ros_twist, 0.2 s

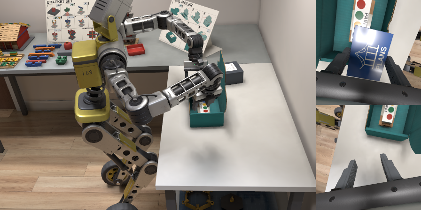R 378 -363 193, -9 40 -91, 97 23 0, 50. L 427 -83 120, -5 -20 -98, -98 22 1, 73. Base. Camera 84 -1478 1017, 9 81 -58, 98 -16 -8

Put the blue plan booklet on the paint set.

right_twist: {linear: {x: 0.000, y: 0.000, z: 0.000}, angular: {x: 0.00, y: 0.00, z: 0.00}}
right_gripper: {position: 0.050}
left_twist: {linear: {x: 0.048, y: -0.229, z: -0.036}, angular: {x: 0.00, y: -0.02, z: 0.07}}
left_gripper: {position: 0.069}
cmd_vel: {linear: {x: 0.000, y: 0.000}, angular: {z: 0.00}}
